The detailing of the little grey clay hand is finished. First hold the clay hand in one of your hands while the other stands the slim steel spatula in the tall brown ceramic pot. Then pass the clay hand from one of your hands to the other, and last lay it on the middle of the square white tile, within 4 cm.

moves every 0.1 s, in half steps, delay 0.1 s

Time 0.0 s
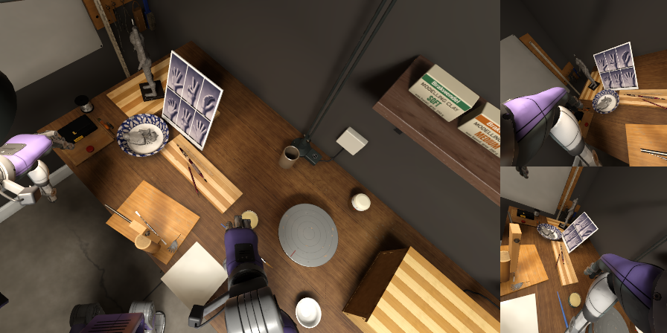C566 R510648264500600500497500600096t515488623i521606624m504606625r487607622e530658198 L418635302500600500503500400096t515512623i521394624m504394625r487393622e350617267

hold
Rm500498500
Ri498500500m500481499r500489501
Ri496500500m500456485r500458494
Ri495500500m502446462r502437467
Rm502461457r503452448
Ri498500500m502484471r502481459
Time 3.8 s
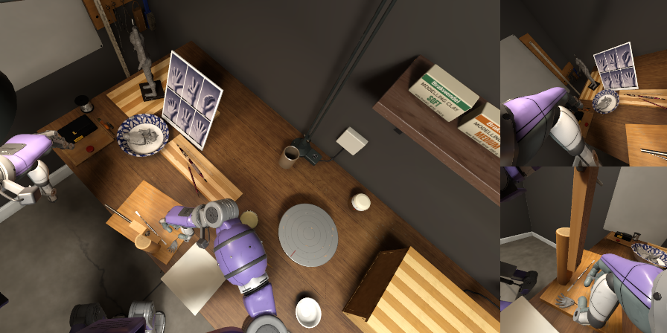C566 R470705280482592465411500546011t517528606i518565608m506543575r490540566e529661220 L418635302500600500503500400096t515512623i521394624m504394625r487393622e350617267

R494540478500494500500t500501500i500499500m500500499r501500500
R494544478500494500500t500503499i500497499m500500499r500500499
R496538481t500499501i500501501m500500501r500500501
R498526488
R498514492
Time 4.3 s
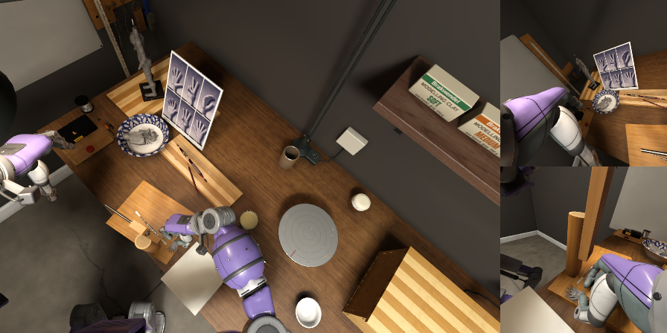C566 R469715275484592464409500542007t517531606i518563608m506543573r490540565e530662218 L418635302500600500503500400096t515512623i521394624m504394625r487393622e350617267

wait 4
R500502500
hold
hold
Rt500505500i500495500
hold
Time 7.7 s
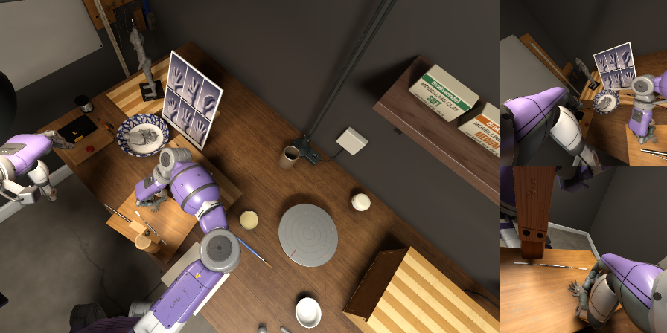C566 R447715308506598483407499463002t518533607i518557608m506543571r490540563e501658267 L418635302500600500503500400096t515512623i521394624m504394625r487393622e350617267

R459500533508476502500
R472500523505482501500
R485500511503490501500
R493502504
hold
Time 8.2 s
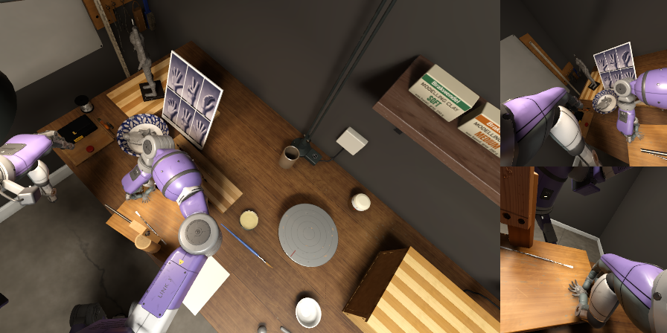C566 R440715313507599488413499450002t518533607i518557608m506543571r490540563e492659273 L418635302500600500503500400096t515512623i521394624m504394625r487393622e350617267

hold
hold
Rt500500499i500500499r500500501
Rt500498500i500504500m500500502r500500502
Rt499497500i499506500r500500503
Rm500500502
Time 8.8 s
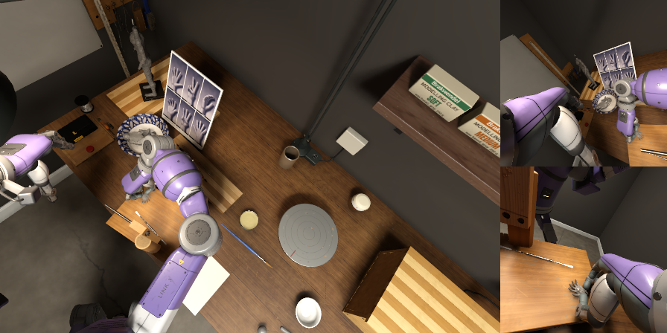C566 R440715313507599488413500451004t518532606i518560608m506543572r490540565e492659273 L418635302500600500503500400096t515512623i521394624m504394625r487393622e350617267

Rt500499500
hold
hold
R500496500
R500482500
R501466497500498500500
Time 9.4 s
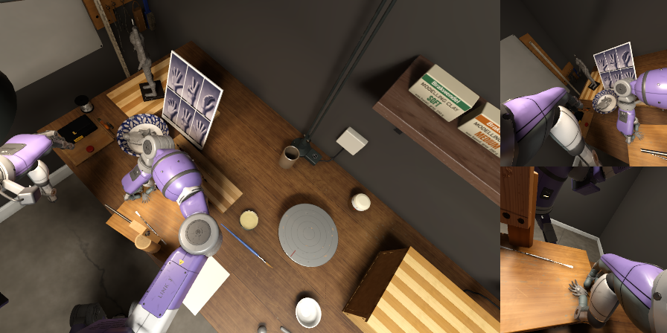C566 R440714313507599488413500451008t517530606i518564608m506543574r490540566e492658273 L418635302500600500503500400096t515512623i521394624m504394625r487393622e350617267

R500454484503492501500
R501450465506486503500
R501462444508478507500e538490474
R501480433509472508500
R502494435509472508500
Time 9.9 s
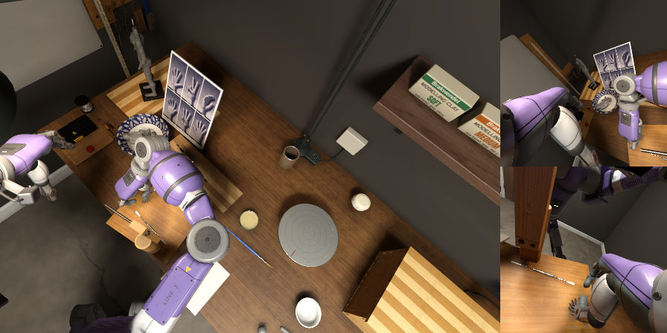C566 R440704303504600494421500438008t517530606i518564608m506543574r490540566e500654267 L418635302500600500503500400096t515512623i521394624m504394625r487393622e350617267

R501494444508476507500
R500494456506482506500
R499496466503486505500
R501498481
hold
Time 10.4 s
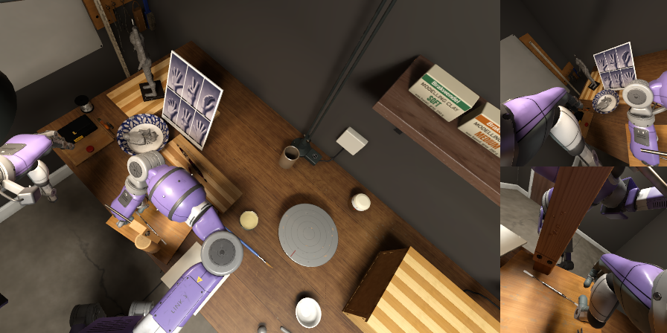C566 R440703293500600500432500427008t517530606i518564608m506543574r490540566e505654263 L418635302500600500503500400096t515512623i521394624m504394625r487393622e350617267

R500500500
hold
hold
R508516493
R515534487
R521548484
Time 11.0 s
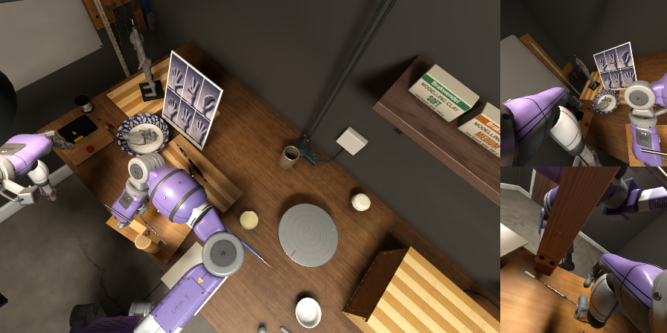C566 R441706292500600500431500427008t517530606i518564608m506543574r490540566e507655261 L418635302500600500503500400096t515512623i521394624m504394625r487393622e350617267

R520552482
R515544487
R508530491
R505514497
R502506499
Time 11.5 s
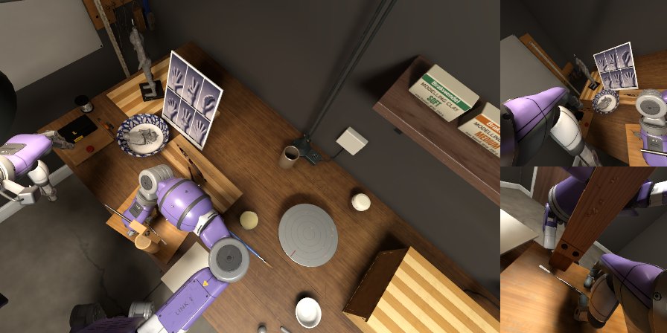C566 R445715289500600500431499427008t517530606i518563608m506543574r490540566e510658259 L418635302500600500503500400096t515512623i521394624m504394625r487393622e350617267

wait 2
Rt500505500i500496500
hold
Ri500496500
Ri500496500
Rt500501500i500496501
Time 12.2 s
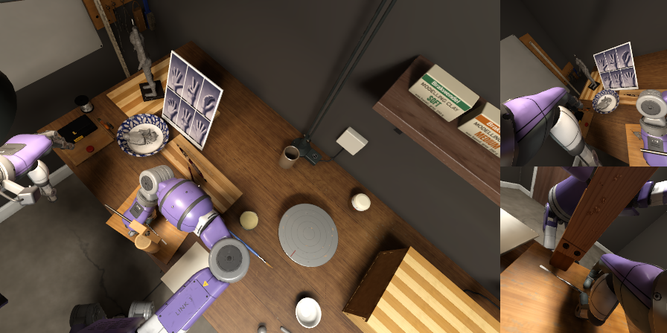C566 R445716289500600500431499427001t517535606i518560607m506543574r490540566e510658259 L418635302500600500503500400096t515512623i521394624m504394625r487393622e350617267

Rt500501500i500496500
Rt500502500i500496500
Rt500503500i501495500
Rt500503500
Rt500499500i500501500
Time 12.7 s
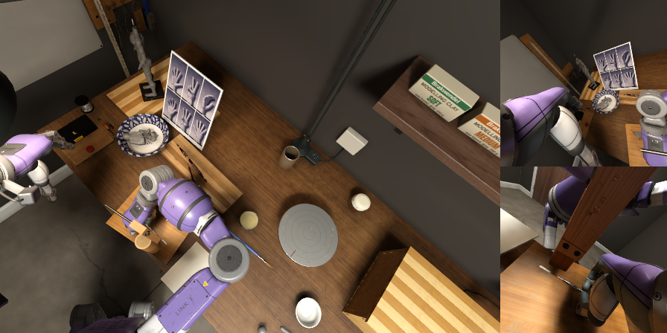C566 R445715289500600500431499427000t517537607i519554608m506543574r490540566e510658259 L418635302500600500503500400096t515512623i521394624m504394625r487393622e350617267

Rt500502498i500497498m500500499r500500499
Rm500500498r500500498
Rt501504498i501496499r500500497
Rm500500498
Ri501496498
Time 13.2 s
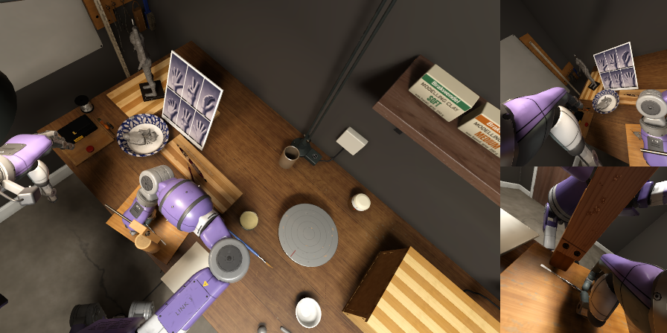C566 R445716289500600500431499427000t518537606i519554607m506543572r490540564e510658259 L418635302500600500503500400096t515512623i521394624m504394625r487393622e350617267

Rt500505498i500495498m500500498r500501499
Ri500495497r500501498
R500498500t501506497i501494497m500500498
R500492500
R500484500t501508496i501493496r500500499
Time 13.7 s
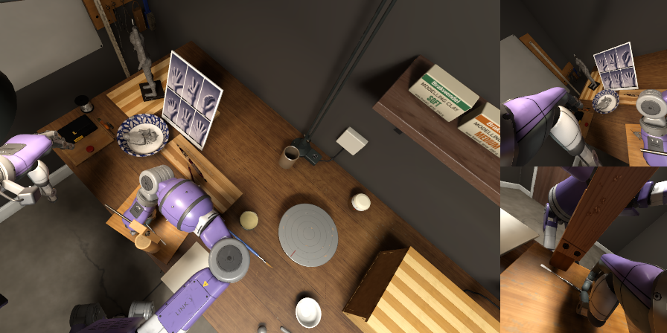C566 R445715289500600500431500427000t518537606i519553608m507543569r490541561e510658259 L418635302500600500503500400096t515512623i521394624m504394625r487393622e350617267

R500478500i502492496m500501499
R498474504t501509495i502492495r500500499
R494470506
R489466509t501510495i499490494m500500499r500501499
R486466512
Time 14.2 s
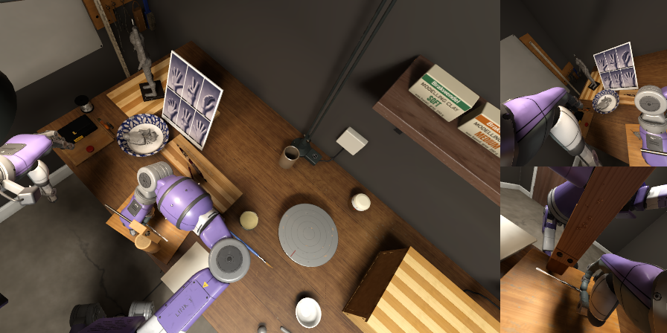C566 R444709290500600500431499427000t518538606i522553608m507544568r490541560e509655259 L418635302500600500503500400096t515512623i521394624m504394625r487393622e350617267

R488474511t501511494i499489492m500500498r500500499
R494486506t502512493r500500499
Rt502513493i500488491r500500499
hold
Rt503514492i502487490m500500499r500500499
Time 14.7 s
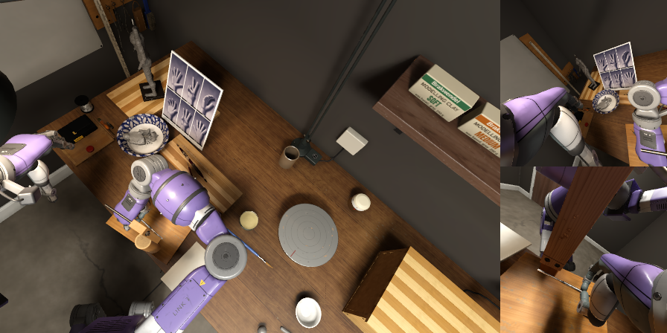C566 R442705291500600500431499427000t517538606i520553608m507544566r490542559e507654261 L418635302500600500503500400096t515512623i521394624m504394625r487393622e350617267

Lm500501500
Rt503514492i502486489m500500499r500501499 Li498500500m500515500r500508501
Li496500500m500547485r500538496
Rt503515491i503485489m500501499r500501499 Li495500500m501554465r502562471
Ri503484488m500501498 Lm502539454r502551450
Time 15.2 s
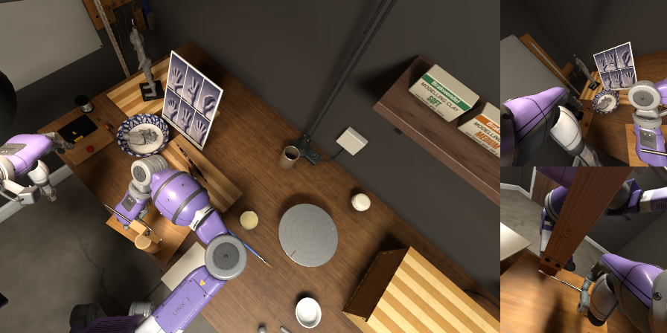C566 R442705291500600500431500427000t517539606i520553608m507544565r490543557e507654261 L418635302500600500503500400085t515512623i518395624m504430617r487422620e350617267

Li498500500m502516466r503524456
Lm501504484r501504475
Lr500500492
Lr500500496
R502496508503504498500 L502510503499504498500t500495501i500505501r500500498
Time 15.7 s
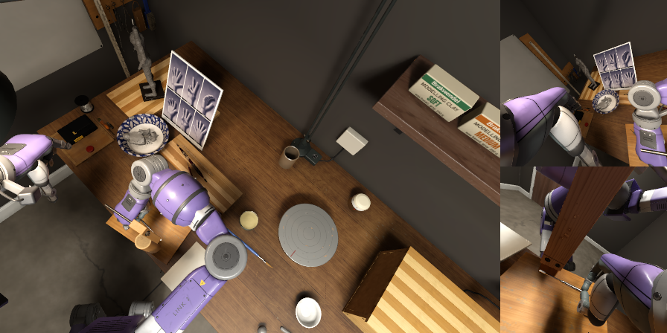C566 R442705291500600500431500427000t517539606i519553608m507545563r490543557e507654261 L418635302500600500503500400072t515512623i515394624m506456575r490460568e350617267

R510488522508510498500 L506526510498510497500t500489502i500511502
R524478537512516498500 L510540517497516495500t500488501i500512501
R537468548516524496500 L513548518497518495500t500489499i500513494
R552462551522530494500 L514552520498520492500t500490493i500511489
R567460545524532493500 L514552520498520492500t500489487i501511483
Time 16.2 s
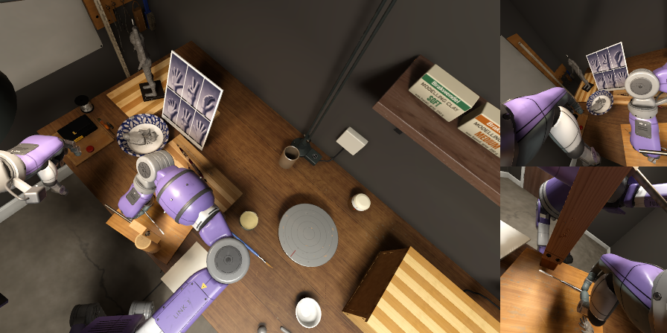C566 R448700300503600509422508438000t517539606i519553608m507545563r490543557e510650257 L420643305503600498492498400047t515497624i515413622m506456575r490460566e347624271

R578458541524534493500 L512552521498522492500t500490484i501510488
R585458537524534493500 L514552520496522493500t501490488i501511494
R586460534524534493500 L512552521496520493500t501488494i501510499
R588460533526534492500e531504453 L512552521498520492500t501490498i501507500
R585460532526532492500 L514552520498520492500t501490500i501505500
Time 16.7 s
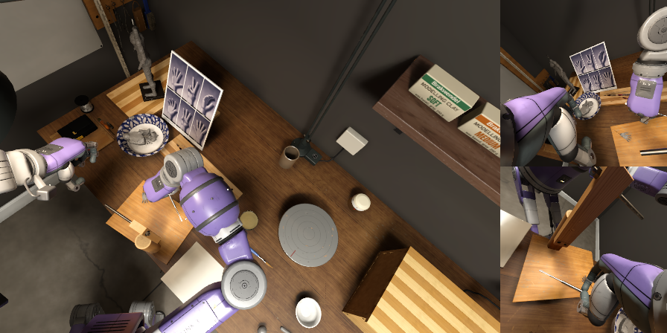C566 R468689310513595527409523466000t517539606i519553608m507545563r490543557e519648245 L424657311509599494474496404020t517478606i517431608m506456575r490460566e343636276

R588460533524532493500 L514552520496520493500t500499500i500502499
R586460534524532493500 L514552520496520493500t500497498i501508497m500500498r500499498
R583462533524534493500 L513552515498520492500t500501500i500502500m500501500r500499500
R584462535524534493500 L514554513498520492500t501498500m500500501r500500501
R584460535524534493500 L515554510498518492500t501495499i501504499m500500499r500501500
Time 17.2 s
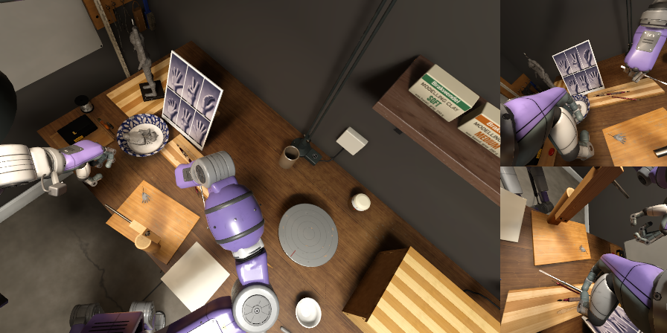C566 R491679320529587541405531500000t517539606i519553608m507545563r490543557e523648237 L427670315514598489456496410011t517473606i518437607m506457574r490459565e341647278

R584460535526532492500 L514554508496518493500t500499500i500499500m500499500r500501500
R583462533526532492500 L513554506497518495500t500500501i500498501
R586466534526534492500 L514556504499518494500t500501501m500500501
R583474536524534493500t504515492i504484487r500500499 L514554504499518494500
R583484536524532493500 L515556505496518493500r500499500
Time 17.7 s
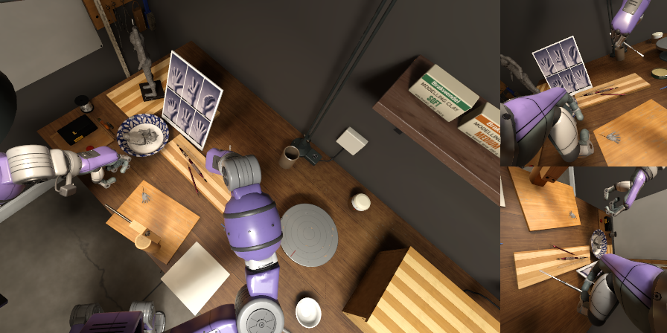C566 R514669329546575547412533534000t517539606i519553608m507545563r490543557e524647233 L431684317517597485442498419010t518471606i518435608m506456574r490460566e340658279

R584494535524532493500e504514495 L515556505496518493500
R584500535524534493500 L516556504499518494500
R583504536526534492500 L515554503499518494500
R581504537526534492500 L514552504497516495500
R583506536526534492500 L512548505497514495500
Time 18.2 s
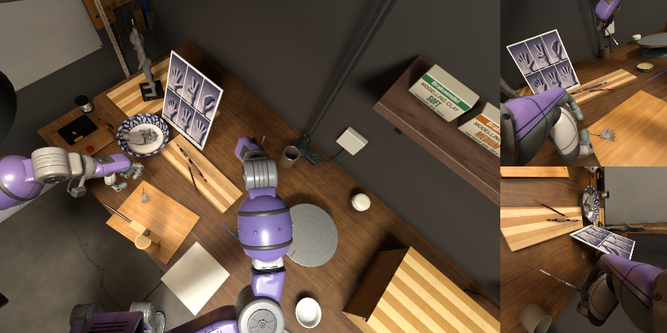C566 R535667338564562546428526564000t518539606i519553608m507545563r490543556e525650233 L435698318519596479430499429010t518471606i518435608m506456574r490459566e342669279

R584508538526532492500 L509536504497510495500
R584508538526532492500 L505518501
R581506537524532493500 L503502501502502499500
R582506539524534493500 L500498500
R576506537523532492500e481508543
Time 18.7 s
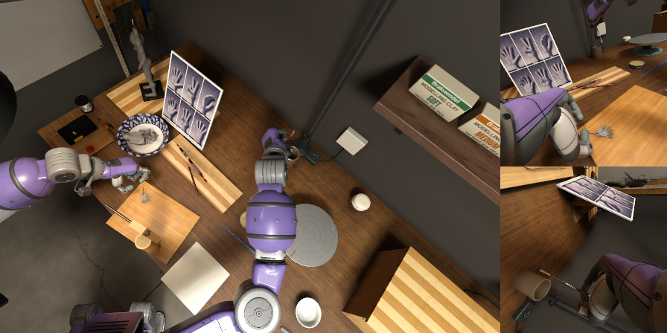C566 R557668347579550536452514586000t518539606i519553608m507545563r490543556e522650239 L437704318521595477425500434010t518471606i518435608m506456574r490459566e343672279

R570506534521528493500e478512547
R558504529518524495500
R542502522514518497500
R527502515510512497500
hold
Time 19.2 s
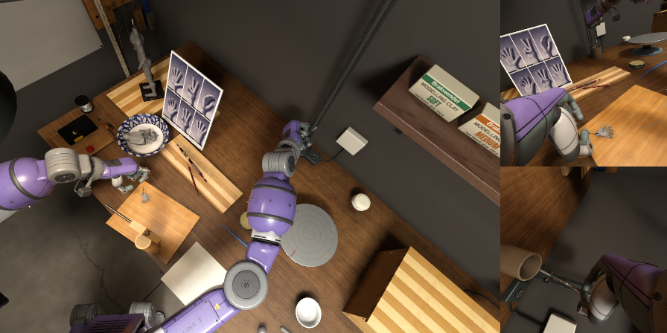C566 R573669354587541525472501596000t518539606i519553608m507545563r490543556e517652249 L437704318521595477425500434010t518471606i518435608m506456574r490459566e343672279

hold
hold
hold
hold
L508516493500504500500
L514532485500506500500
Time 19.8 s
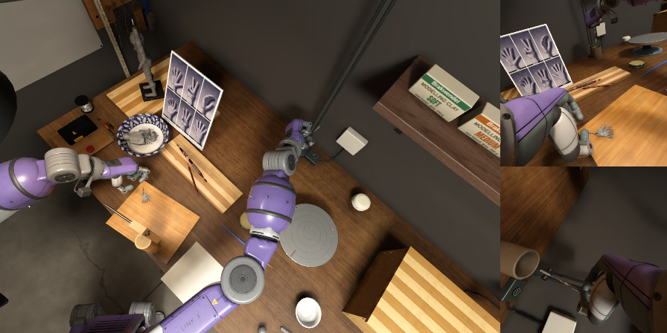C566 R574669355588541525473500596000t518539606i519553608m507545563r490543556e516652250 L437704318521595477425500434010t518471606i518435608m506456574r490459566e343672279

L518546478498508501500
Ri504483486 L518548478500508500500
L513542483500506500500
L509532488
hold
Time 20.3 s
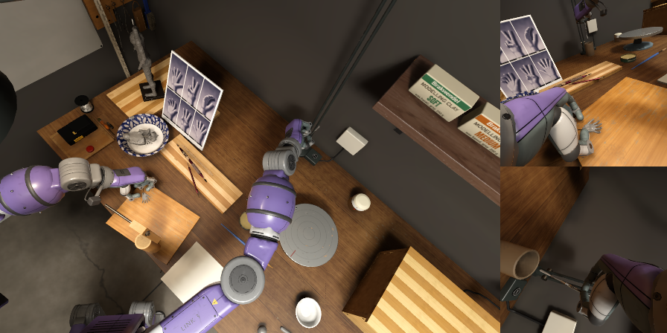C566 R574669355588541525473500596000t518539606i519553608m507545563r490543556e516652250 L441715313519595476421500438010t518471606i518435608m506456574r490459566e345678278

hold
L500502500
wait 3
Lt500495500i500505500
hold
Li500505500
Rt503514493i504483485 Li501505500
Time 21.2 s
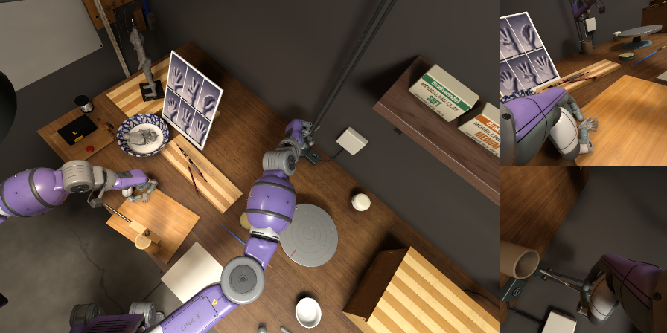C566 R574669355588541525473500596000t518539606i519553608m507545563r490543556e516652250 L441716313519595476421500438004t518467606i518439608m506456574r490459566e345678278

Li501505500
Lt500498500i501505500
Lt500496500i500503500
Lt500498500i500500499
Lt500498499i500504498
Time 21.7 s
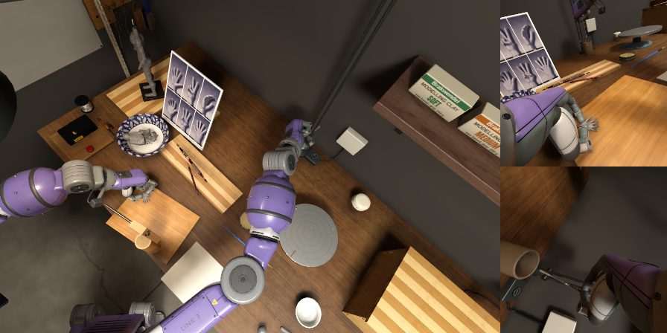C566 R574669355588541525473500596000t518539606i519553608m507545563r490543556e516652250 L441715313519595476421500438002t518466607i519442609m506456574r490459566e345678278

Lt500496497i501507496m500500497r500500498
Lt500494496i501508496r500500497
Lm500500497r500500497
Lt500495498i501505498m500500497r500500497
Lt500497499i500503499m500500497r500500497
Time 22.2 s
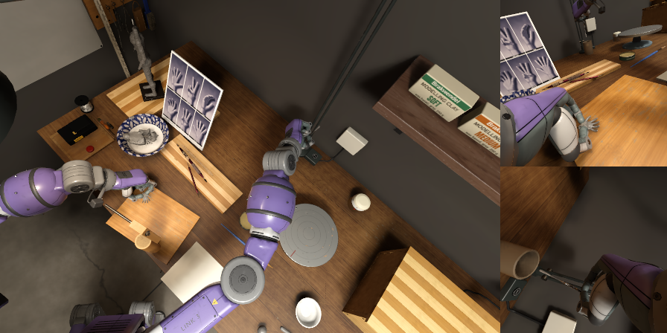C566 R574669355588541525473500596000t518539606i519553608m507545563r490543556e516652250 L441716313519595476421500438000t518465605i519444607m506456571r490459563e345678278

Lm500500497r500500497
Li501504499m500500497r500499497
Lt500496499i501505498m500500497
Lt500495498m500500497r500499498
Li501506497r500499498
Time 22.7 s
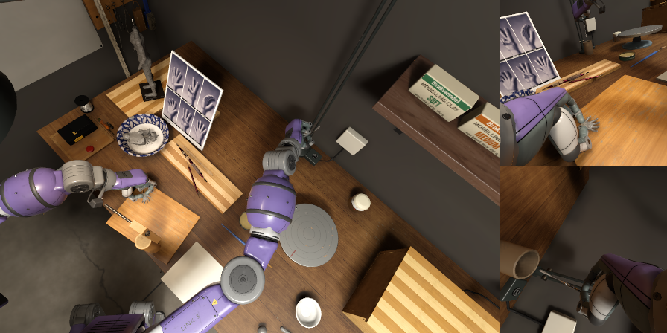C566 R574669355588541525473500596000t518539606i519553608m507545563r490543556e516652250 L441716313519595476421500438000t518465606i519444608m506456566r490458558e345678278

Lt501494498m500499498
Li501506497r500499499
hold
Li501506497
hold
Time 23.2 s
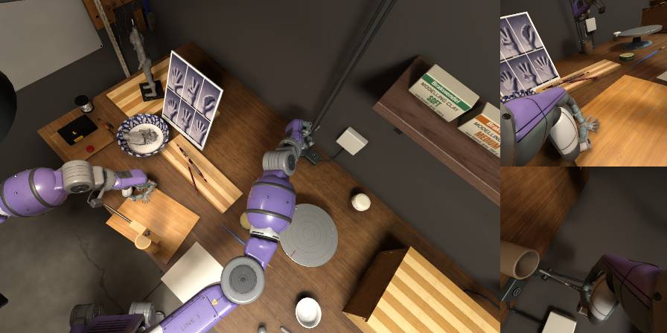C566 R574669355588541525473500596000t518539606i519553608m507545563r490543556e516652250 L441716313519595476421500438000t518465606i519445607m506455563r490457556e345678278

Lt500494497
hold
hold
hold
hold
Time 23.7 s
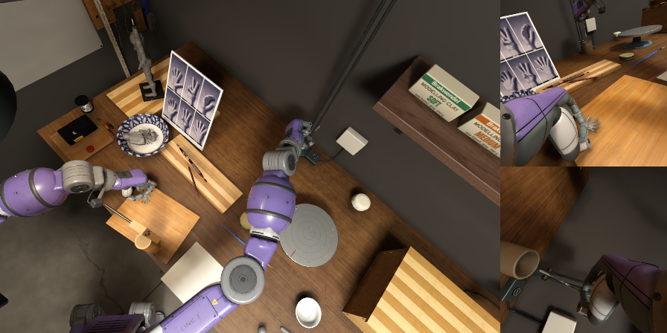C566 R574669355588541525473500596000t518539606i519553608m507545563r490543556e516652250 L441716313519595476421500438000t518464606i519445607m506455563r490457556e345678278

Lt501496498i501504498
Lt500497499i500503499
Lt500498499m500500501r500501501
L500500500t500498500i500502500m500500502r500501502
Rt504514494i505483484 L500498500t500499500m500501503r500501503
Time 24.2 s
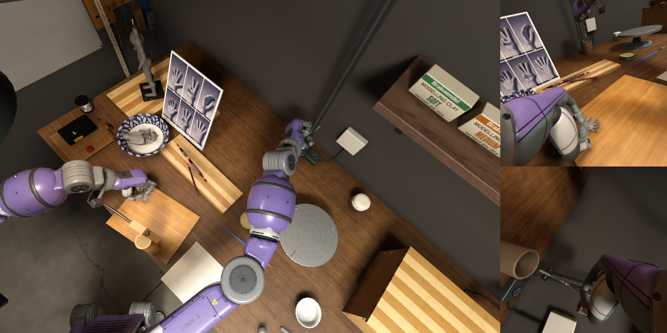C566 R574669355588541525473500596000t518539606i519553608m507545563r490543556e516652250 L441715313519595476421500438000t518464606i519445607m506455564r490458557e345678278

L500494500m500501504r500501503
L500490500r500501503
L500486500m500500503
L500482500r500500502
L500482500i500501499m500500502
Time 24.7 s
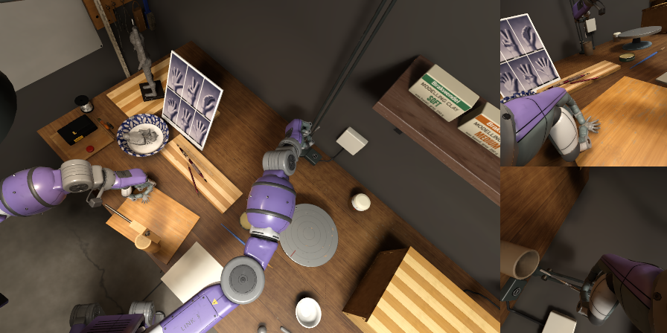C566 R574669355588541525473500596000t518539606i519553608m507545563r490543556e516652250 L441713313519595476421500438000t518465606i519445608m507457569r490459561e345677278

L500484500m500500502
L500488500r500500501
L500492500
hold
Lm500500501
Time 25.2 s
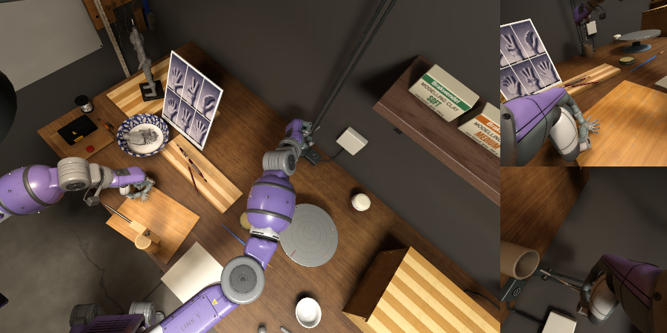C566 R574669355588541525473500596000t518539606i519553608m507545563r490543556e516652250 L441710313519595476421500438000t518465606i519445608m507457571r490459563e345676279

Lr500501501
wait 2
R500516500499500503500
R499534498499500505500
R497554499499500505500
R497568499499500505500
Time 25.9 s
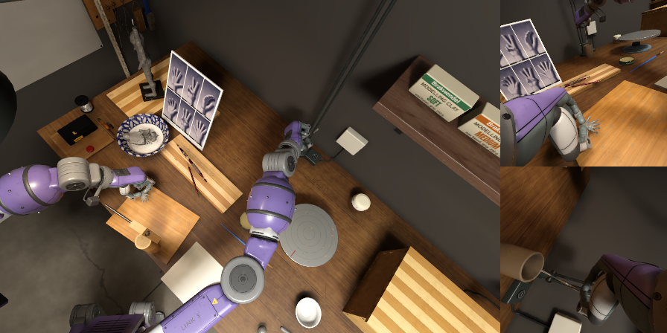C566 R574675354587543524473500596000t518539606i519553608m507545563r490543556e517654249 L441710313519595476421500438000t518465606i519445608m507457571r490460564e345676279

R497574499
R499574498
R499564498
R500556500
R500538500
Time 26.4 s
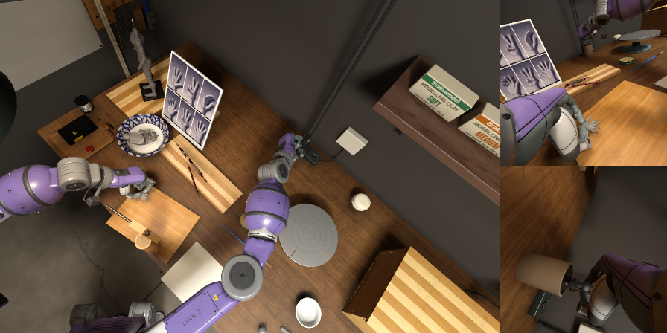C566 R573692354586544524473500596000t518539606i519553608m507545563r490543556e517660250 L441710313519595476421500438000t518465606i519445608m507457571r490460564e345676279

R500526500
R500512500
hold
hold
Rt504513495i505483483
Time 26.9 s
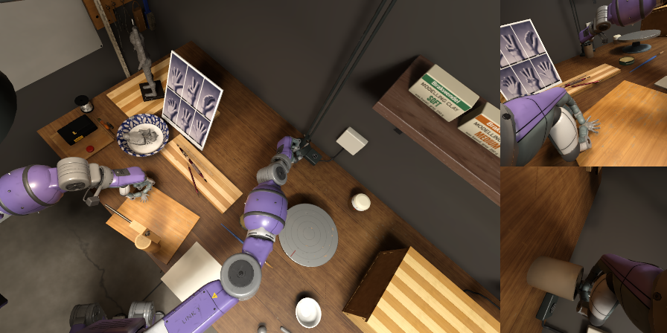C566 R573695354586545524473500596000t518539606i519553608m507545563r490543556e517661250 L441710313519595476421500438000t518465606i519445608m507457571r490460564e345676279

Rt503511496i504485487
Rt503508500i502487494
Rt502494513i498506512m500499503r500499501
Rt500470519i496536518m500499506r500498505
Rt496456513i496549513m500498508
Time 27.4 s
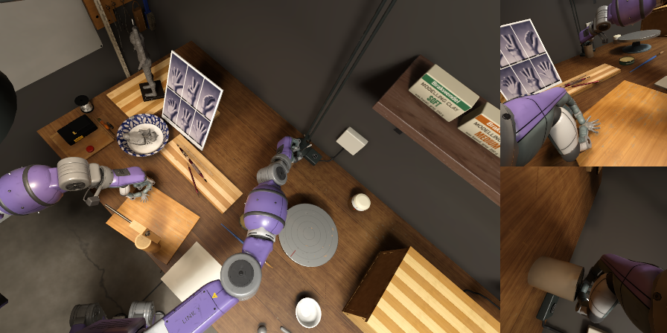C566 R573696354586545524473500596010t519529620i517564623m507544566r490542558e517661250 L441710313519595476421500438000t518465606i519445608m507457571r490460564e345676279

Rt497460503i499541501m500499508r500499506
Rr500499506
Rt499490498i500507498
hold
hold
